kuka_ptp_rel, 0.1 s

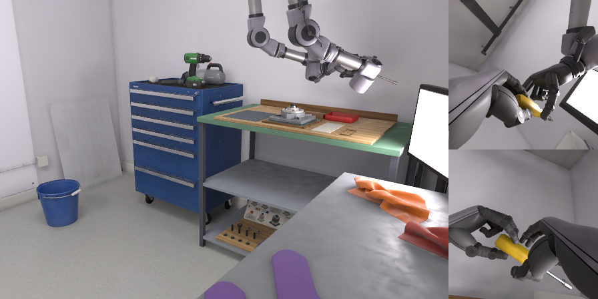R joints 10 -1 62 120 -58 -104, 520 0 1137, 45 82 -35, 45 12 88, 53, tips 15 13 124, 23 80 126, 5 80 125, -11 40 66, -27 38 59. L joints 1 0 74 122 -59 -140, 493 21 1145, 76 -58 -30, -1 44 -90, 22, tips 14 -28 124, 22 -64 125, 5 -65 125, -12 -42 56, -28 -39 51. Torso joints 795. Base. Camera -366 -1492 1243, 16 94 -29, 99 -16 1

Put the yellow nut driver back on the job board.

R: PTP_REL {A1 -0.21, A2 0.12, A3 0.26, A4 -0.02, A5 0.02, A6 0.13}
R: GRIP(52.8)
L: PTP_REL {A1 -0.13, A2 -0.14, A3 0.02, A4 -0.04, A5 -0.01, A6 -0.06}
L: GRIP(6.6)
SET_base({forward -3.1, left -3.2, turn_left 0.00})
